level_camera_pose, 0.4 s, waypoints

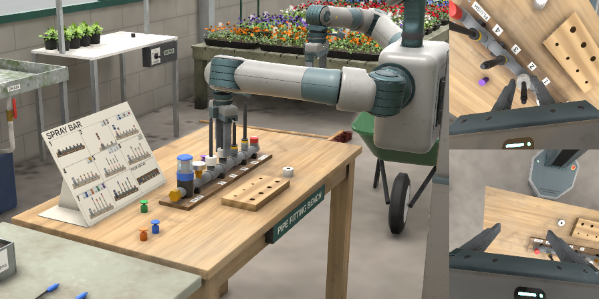R 329 573 2499, 0 100 0, -44 0 -90, 128. L -3 743 2282, 0 100 0, 43 0 -90, 48. Base. Camera 842, 0 31 95, 100 0 0
R582643875500600500456500410128 L499686821500600500543500410048 B500500500

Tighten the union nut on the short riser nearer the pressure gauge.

L499686821500600500564500423026
